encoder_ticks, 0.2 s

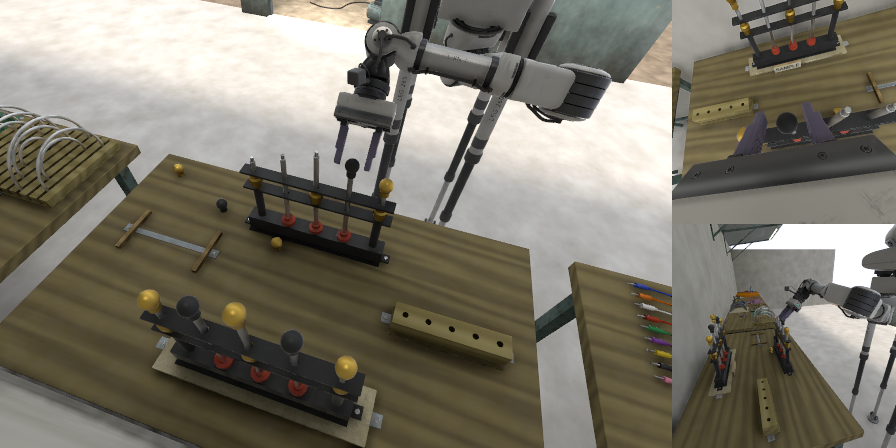R joints -38 106 75 126 113 93 -90, 717 -175 1126, 71 1 -70, 1 -100 0, 50. Torso joints 663. Base. Camera 1213 -74 1556, -61 -15 -78, -31 95 5
1619,3259,2896,3484,3337,3105,1027,50,663,0,0,2048

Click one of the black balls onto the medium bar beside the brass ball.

1620,3270,2865,3456,3295,3115,1053,10,663,0,0,2048
